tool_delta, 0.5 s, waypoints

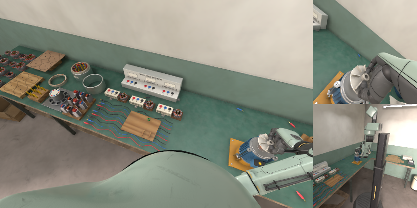R 569 686 243, 1 100 3, 35 -3 93, 11, tips 22 35 129, 23 77 130, 8 54 76, -14 51 68. Base. Head 19 54. Camera 923, 0 81 58, 100 0 0

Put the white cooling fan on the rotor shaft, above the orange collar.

R499500515501500500489t501505498i501495498m500499500r500499500 B500500500 E499500
